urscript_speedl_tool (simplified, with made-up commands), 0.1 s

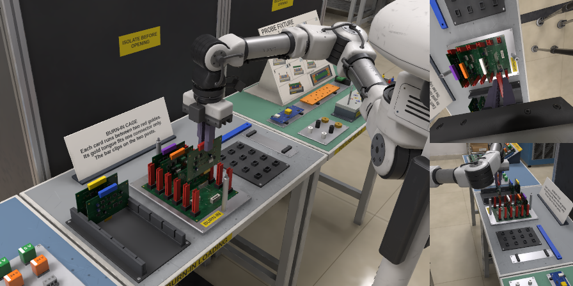R 3 539 874, -1 100 1, 76 1 -65, 8. Base. Camera 737, 2 52 85, 100 -5 0

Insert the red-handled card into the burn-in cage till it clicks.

speedl(in_tool([0.053, 0.025, 0.050, 0.00, 0.00, 0.00]), a=5)
rq_move(255)
set_base([0.000, 0.000, 0.00])
